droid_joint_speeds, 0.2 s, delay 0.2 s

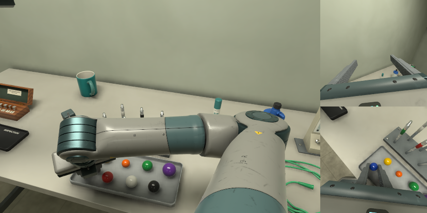R joints 75 18 -92 134 -133 87 -106, 459 56 26, 37 31 -88, 64 -77 0, 31. L joints 64 28 -17 133 -129 84 47, 616 111 471, 79 -61 -10, -56 -77 29, 128. Torso joints 676. Camera 120 -243 529, 79 22 -57, 27 -96 1

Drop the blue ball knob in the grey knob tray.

[0.01, 0.01, 0.01, 0.01, 0.01, 0.00, 0.00, 0.64, 0.00, 0.00, 0.00, 0.00, 0.00, 0.00, 0.00, 0.00, 0.000]
